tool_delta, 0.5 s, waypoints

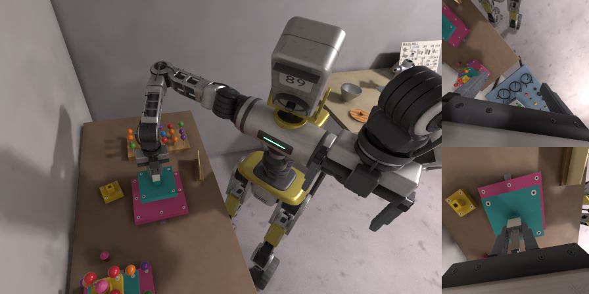R -185 787 617, 0 100 1, 95 0 30, 27. L 235 356 237, 0 100 0, 80 0 -60, 110. Base. Camera 962, 6 71 70, 100 -9 0

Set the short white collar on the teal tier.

R500500500500500501519 L500500500 B500500500
